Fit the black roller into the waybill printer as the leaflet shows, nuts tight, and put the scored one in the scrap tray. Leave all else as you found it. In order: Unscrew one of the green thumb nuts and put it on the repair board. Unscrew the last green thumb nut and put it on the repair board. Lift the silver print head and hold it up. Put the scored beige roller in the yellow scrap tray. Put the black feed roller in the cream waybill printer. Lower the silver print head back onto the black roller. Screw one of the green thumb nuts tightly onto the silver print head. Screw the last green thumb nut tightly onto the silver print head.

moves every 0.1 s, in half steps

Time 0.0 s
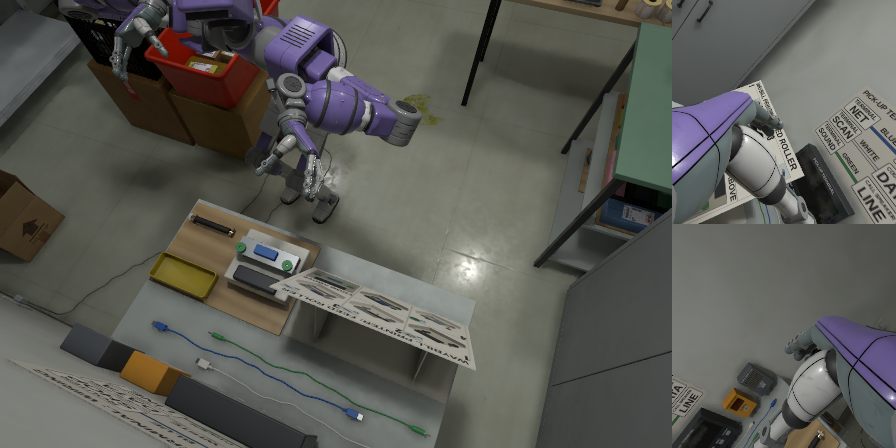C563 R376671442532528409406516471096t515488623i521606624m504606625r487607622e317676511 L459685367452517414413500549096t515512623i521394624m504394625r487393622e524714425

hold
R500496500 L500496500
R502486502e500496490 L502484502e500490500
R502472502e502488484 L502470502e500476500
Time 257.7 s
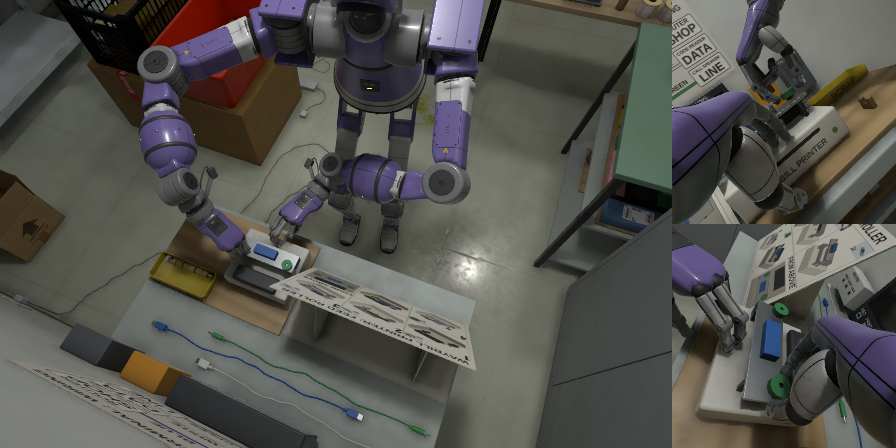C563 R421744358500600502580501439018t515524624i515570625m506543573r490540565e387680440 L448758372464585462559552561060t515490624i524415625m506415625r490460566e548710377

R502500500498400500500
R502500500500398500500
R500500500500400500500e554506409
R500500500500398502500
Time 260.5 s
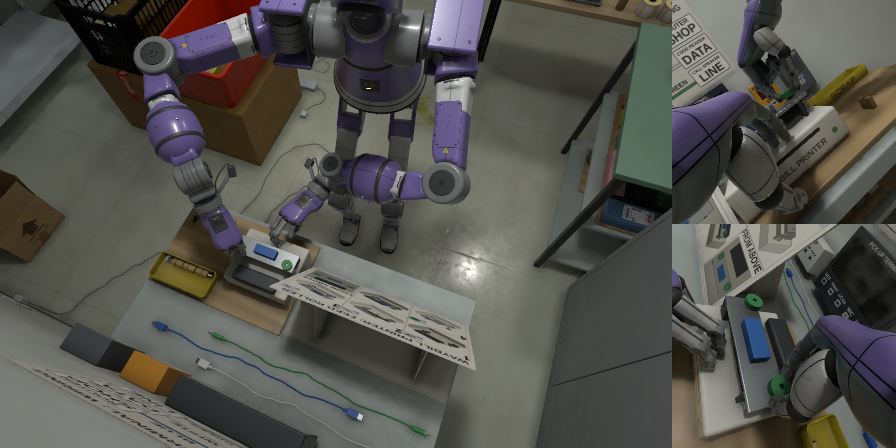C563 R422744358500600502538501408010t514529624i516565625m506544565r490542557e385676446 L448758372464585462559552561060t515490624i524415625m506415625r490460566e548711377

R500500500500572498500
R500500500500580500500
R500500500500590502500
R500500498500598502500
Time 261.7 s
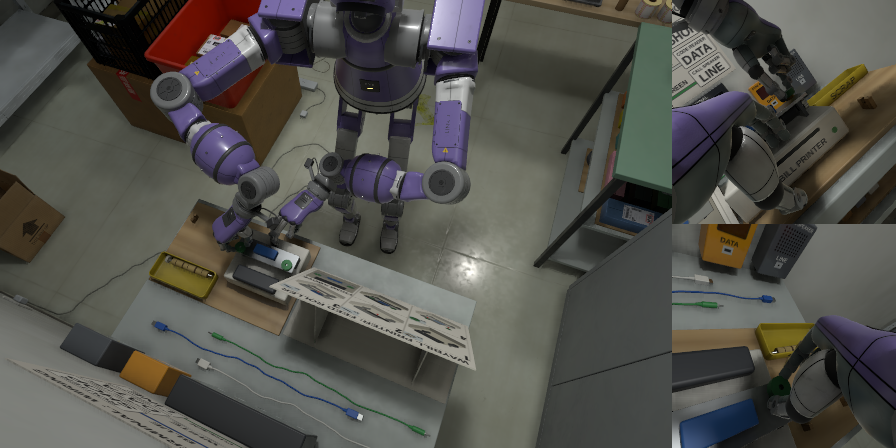C563 R422744358501600499407500463012t515528624i515565625m506545563r490543556e396683424 L448758372464585462559552561060t515490624i524415625m506415625r490460566e548710377

hold
R500500500500490500500t501506499i500495499
R500500500500476500500t500499500i500499500
R500500500500446500500i500501500e474484539
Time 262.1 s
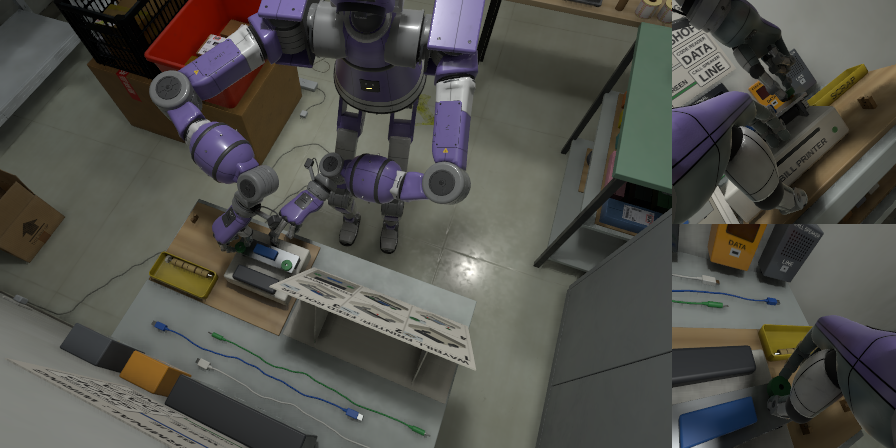C563 R422744358501600499410500455012t515528624i515565625m507545563r490543556e395682425 L448758372464585462559552561060t515490624i524415625m506415625r490460566e548710377

R500500500500416500500t500498500i501501500
R500500500500404500500t500498500i501502500
R499500502500400500500t499498500i500502500
R500500502500400498500e476484565
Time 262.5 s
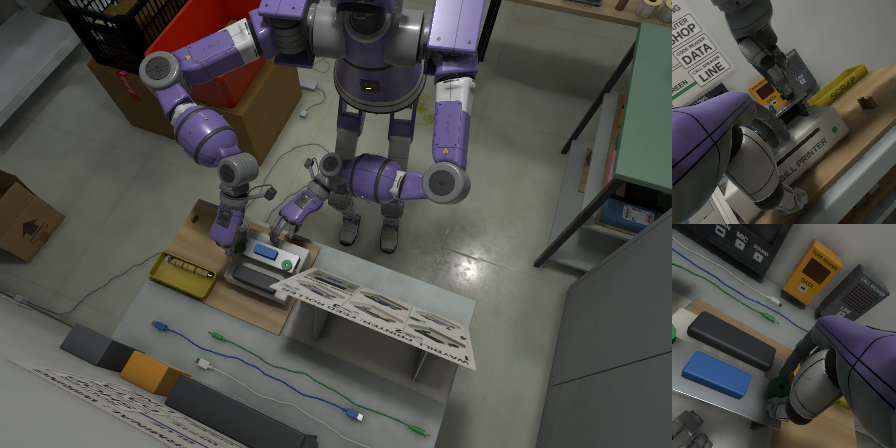C563 R422744358500600500457500410016t515525624i516568625m506545563r490543556e387679439 L448758372464585462559552561060t515490624i524415625m506415625r490460566e548711377

R500500500500400498500t500498500m500499504r500499503
R498500500500412498500i500501500m500499505r500499504e490476529
R498500500500424498500t500499500m500500506r500498506
R498498499500428498500i500501500m500500506r500499505
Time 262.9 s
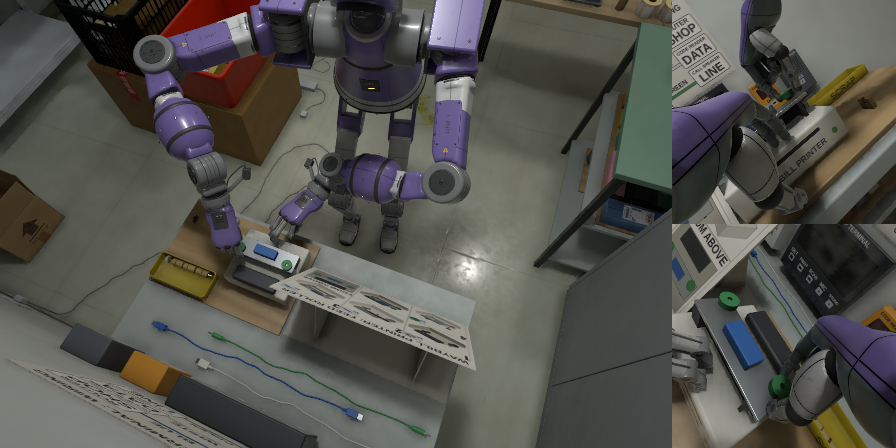C563 R422744358500600501523501403018t515524624i515569625m507544567r490541560e385675446 L448758372464585462559552561060t515490624i524415625m506415625r490460566e548710377

R500500498500432498500m500500502r500499505
R500500498500432500500m500500502
R500500498500426500500m500500502r500500503e510530473
R502500500500412500500
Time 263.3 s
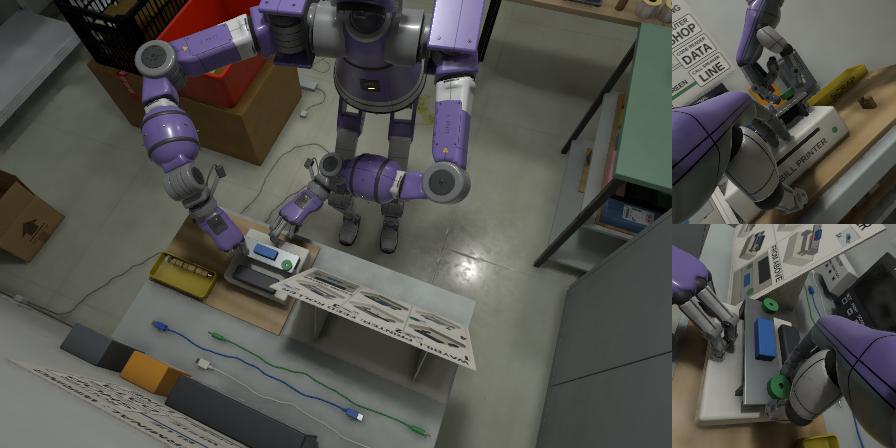C563 R421744358500600501568501427019t515523624i515570625m507544571r490540565e386678442 L448758372464585462559552561060t515490624i524415625m506415625r490460566e548710377

R500500502500404500500m500500502
R500498500500400498500m500500502
R502500500500398500500
R502502500500400502500
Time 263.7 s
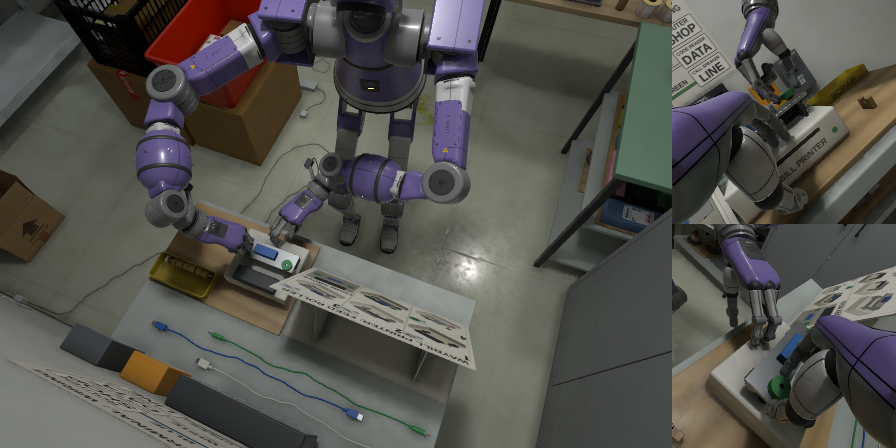C563 R422744358500600500600500491018t515523624i515570625m507543573r490541566e393683428 L448758372464585462559552561060t515490624i524415625m506415625r490460566e548710377

R500502500502402501500e563496409
R500500500502400501500
R500498498500414502500
R500498500501454504500
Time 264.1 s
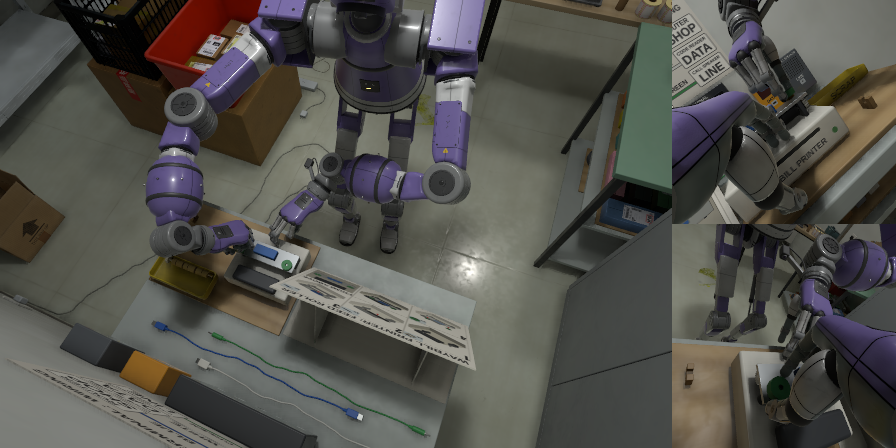C563 R422744358501600500582499557018t515523624i515570625m507544574r490541566e407683411 L448758372464585462559552561060t515490624i524415625m506415625r490460566e548711377

hold
R498500500
hold
Rt500504500i500496500
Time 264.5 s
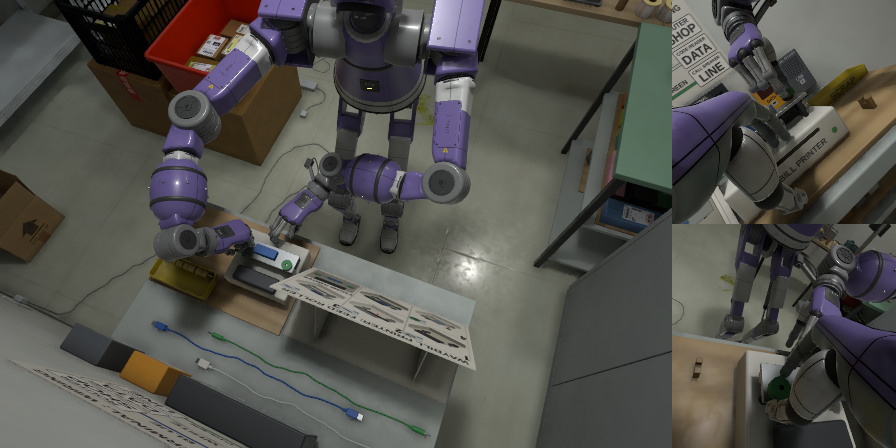C563 R422744358499600500578500562018t515523624i515570625m507544574r490541566e408683410 L448758372464585462559552561060t515490624i524415625m506415625r490460566e548710377

Rt500505500i500495500
R498500500500502500500
R498502500500504500500t500504500i500495500
R500502500500510500500t500502499i500497499e493494506
